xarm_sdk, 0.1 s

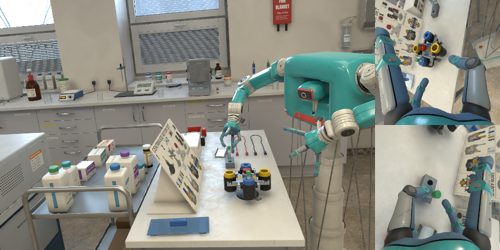R 409 -231 98, 48 57 -67, 77 -64 0, 31, tips 0 -22 123, 90 0 114, 0 22 123, -92 0 112. L 369 263 212, 27 -72 -64, -93 -36 0, 60, tips 0 37 123, 96 0 109, 0 -37 123, -96 0 108. Base. Camera 1091 1239 679, -30 -91 -28, -94 33 -8
right.set_servo_cartesian([409.2, -230.6, 97.6, 179.7, -47.9, 50.3])
right.set_gripper_position(209)
right.move_thumb(0.0, -22.4, 122.9)
right.move_index(90.3, 0.0, 113.6)
right.move_middle(0.0, 22.1, 123.3)
right.move_ring(-92.0, 0.0, 112.2)
left.set_servo_cartesian([369.5, 263.2, 212.4, 179.8, -50.3, -69.0])
left.set_gripper_position(404)
left.move_thumb(0.0, 36.8, 123.1)
left.move_index(96.0, 0.0, 108.8)
left.move_middle(0.0, -36.5, 123.3)
left.move_ring(-96.0, 0.0, 108.4)
base.move(0.0, 0.0, 0.0)

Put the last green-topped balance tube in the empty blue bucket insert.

right.set_servo_cartesian([413.1, -226.6, 88.5, 179.4, -48.2, 50.9])
right.set_gripper_position(148)
right.move_thumb(0.0, -18.5, 122.9)
right.move_index(96.2, 0.0, 108.6)
right.move_middle(0.0, 17.6, 123.3)
right.move_ring(-95.7, 0.0, 108.6)
left.set_servo_cartesian([369.3, 263.1, 212.5, 179.8, -50.3, -69.0])
left.move_index(95.3, 0.0, 109.2)
left.move_middle(0.0, -36.5, 123.2)
left.move_ring(-95.7, 0.0, 108.8)
base.move(0.3, 0.0, 0.0)
